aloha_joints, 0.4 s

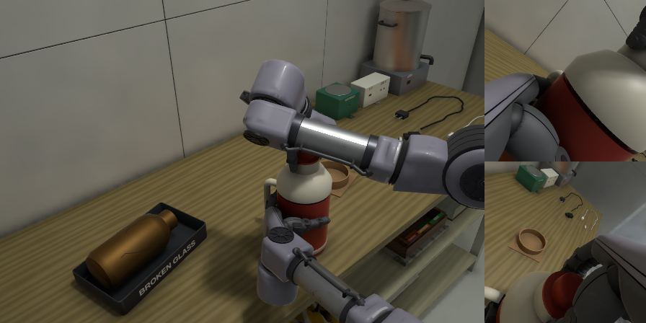R joints 72 -19 26 -42 -110 103, 669 -172 1014, 0 0 -100, -10 -100 0, 54, tips 15 11 124, 24 80 125, 5 80 126, -12 43 56, -28 40 51. L joints 45 -19 39 70 -45 -4, 665 -168 885, -12 -98 -17, -99 12 0, 96, tips 16 11 123, 27 -111 120, 5 -110 124, -17 -110 120, -40 -103 102. Torso joints 404. Base. Camera 297 439 1484, 55 -62 -56, -76 -64 -4
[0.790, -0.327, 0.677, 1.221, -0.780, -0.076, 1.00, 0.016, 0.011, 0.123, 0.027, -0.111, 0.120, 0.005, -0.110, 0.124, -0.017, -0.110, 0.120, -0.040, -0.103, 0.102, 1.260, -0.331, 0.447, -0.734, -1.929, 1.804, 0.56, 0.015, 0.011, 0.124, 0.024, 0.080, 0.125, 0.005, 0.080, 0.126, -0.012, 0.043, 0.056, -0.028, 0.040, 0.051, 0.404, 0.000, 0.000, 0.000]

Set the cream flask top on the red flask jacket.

[0.788, -0.328, 0.682, 1.217, -0.779, -0.070, 0.96, 0.012, -0.022, 0.124, 0.030, -0.091, 0.125, 0.006, -0.089, 0.126, -0.017, -0.096, 0.124, -0.043, -0.098, 0.104, 1.248, -0.334, 0.469, -0.744, -1.924, 1.780, 0.62, 0.014, 0.008, 0.124, 0.024, 0.085, 0.125, 0.005, 0.084, 0.125, -0.012, 0.043, 0.055, -0.028, 0.040, 0.051, 0.404, 0.000, 0.000, 0.000]
